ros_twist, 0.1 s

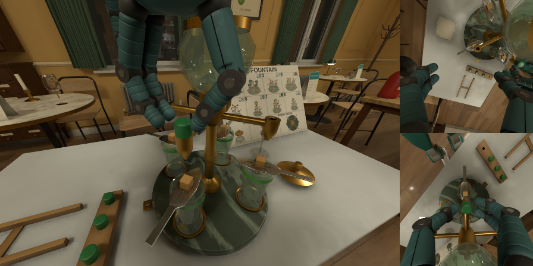R 333 26 243, 3 4 -100, 38 92 5, 27, tips 0 -22 144, 12 22 146, -12 22 146. L 479 122 323, 0 0 -100, -81 -59 0, 104, tips 0 61 146, 12 -60 147, -12 -60 147. Base. Head 1 30. Camera 198 1 300, 87 2 -50, 2 -100 0

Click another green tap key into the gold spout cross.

right_twist: {linear: {x: -0.084, y: 0.095, z: -0.124}, angular: {x: -0.04, y: -0.02, z: 0.36}}
right_gripper: {position: 0.037}
right_thumb: {thumb_x: 0.000, thumb_y: 0.000, thumb_z: 0.000}
right_index: {index_x: 0.000, index_y: 0.000, index_z: 0.000}
right_middle: {middle_x: 0.000, middle_y: -0.009, middle_z: 0.005}
left_twist: {linear: {x: 0.000, y: 0.000, z: 0.000}, angular: {x: 0.00, y: 0.00, z: 0.00}}
left_gripper: {position: 0.105}
left_thumb: {thumb_x: 0.000, thumb_y: 0.000, thumb_z: 0.000}
left_index: {index_x: 0.000, index_y: 0.000, index_z: 0.000}
left_middle: {middle_x: 0.000, middle_y: 0.000, middle_z: 0.000}
cmd_vel: {linear: {x: 0.000, y: 0.000}, angular: {z: 0.00}}
head: {pan: 0.00, tilt: 0.00}
